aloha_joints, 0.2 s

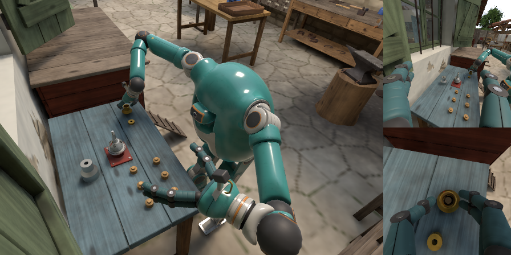R joints 81 90 -79 136 -119 97 53, 370 -411 59, 16 -54 -83, -96 -27 -1, 44, tips 0 -31 145, 12 30 147, -12 30 147. L joints 53 65 30 83 -54 90 -123, 471 359 452, 35 -93 -7, -93 -36 2, 126, tips 0 75 145, 12 -74 147, -12 -74 147. Torso joints 451. Base. Camera 612 625 852, -41 -61 -68, -86 51 6
[0.922, 1.132, 0.518, 1.448, -0.942, 1.572, -2.150, 1.00, 0.000, 0.075, 0.145, 0.012, -0.074, 0.147, -0.012, -0.074, 0.147, 1.408, 1.576, -1.386, 2.368, -2.078, 1.698, 0.921, 0.35, 0.000, -0.031, 0.145, 0.012, 0.030, 0.147, -0.012, 0.030, 0.147, 0.451, 0.000, 0.000, 0.000]

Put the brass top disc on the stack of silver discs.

[0.921, 1.132, 0.519, 1.448, -0.942, 1.572, -2.151, 1.00, 0.000, 0.075, 0.145, 0.012, -0.074, 0.147, -0.012, -0.074, 0.147, 1.388, 1.562, -1.396, 2.360, -2.103, 1.687, 0.931, 0.28, 0.000, -0.027, 0.145, 0.012, 0.025, 0.147, -0.012, 0.026, 0.147, 0.451, 0.000, 0.000, 0.000]
